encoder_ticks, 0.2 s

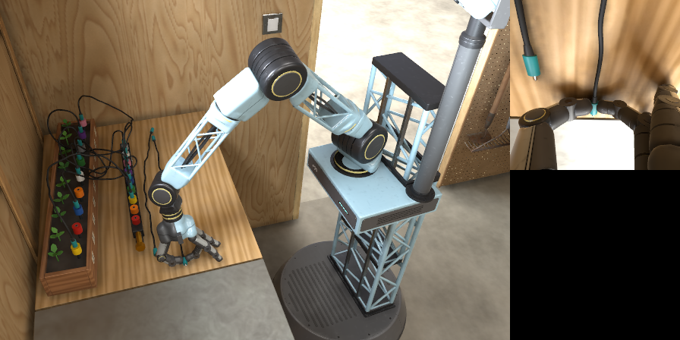R joints -17 40 -18 107 35 44 156, 681 84 886, -7 20 -98, -100 1 8, 5, tips 0 -16 156, 30 112 167, 0 12 159, -30 101 174. Torso joints 513. Base. Camera 823 1014 2073, -28 -70 -66, -93 36 2
1857,2506,1839,3266,2443,2545,3819,5,0,-16,156,30,112,167,0,12,159,-30,101,174,513,0,0,2048

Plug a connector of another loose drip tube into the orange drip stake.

1854,2479,1835,3278,2440,2548,3817,0,0,6,141,30,109,169,0,-23,131,-30,99,175,513,0,0,2048
